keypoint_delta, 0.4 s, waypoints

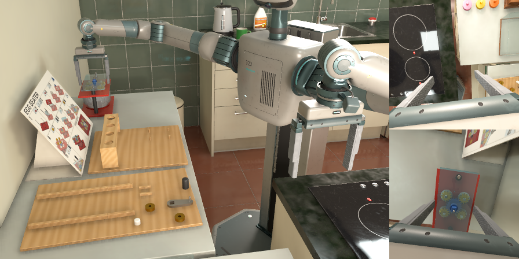R -486 604 1696, 0 100 0, -99 0 -15, 120. L 288 479 736, 0 100 0, -98 0 -21, 128. Base. Camera 743, -1 46 89, 100 1 0

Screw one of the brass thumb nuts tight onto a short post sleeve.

R514473468498500511502501489 L500500500500499501500500501 B500500500
